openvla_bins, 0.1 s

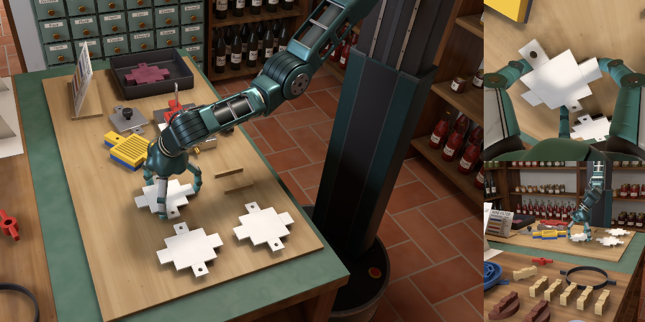R -176 80 1154, -5 75 65, 81 42 -41, 115, tips 0 -65 152, 58 34 153, -57 33 153. Base. Camera 856, 6 -76 -65

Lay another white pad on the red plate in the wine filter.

128 128 128 128 128 128 168 128 125 128 129 128 128 127 129 128 128 128 128
